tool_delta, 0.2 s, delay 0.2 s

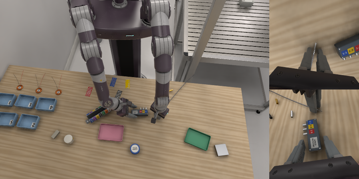R -29 1099 452, 65 76 1, 1 1 -100, 55. L 114 1114 431, -1 100 1, -80 -1 60, 19. Camera 1130, -2 88 48, 100 2 0

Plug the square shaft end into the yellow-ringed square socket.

R496499503500500500500 L500500500500500500500
